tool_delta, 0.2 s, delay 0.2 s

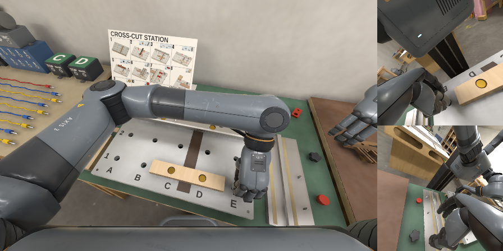R 472 358 242, -1 100 0, -76 -1 -65, 53, tips 17 12 124, 27 81 125, 6 81 125, -16 81 121. L 141 433 117, -1 100 -1, 9 1 100, 14, tips 16 -32 123, 25 -64 125, 6 -62 124, -13 -57 121. Base. Head 0 53. Camera 533, 0 80 60, 100 0 0

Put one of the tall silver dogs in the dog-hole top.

R500500500t500500500i500500500m500500500r500500500 L499500501501503500486t504485495i499511497m500505498r500500500 B500500500 E501500
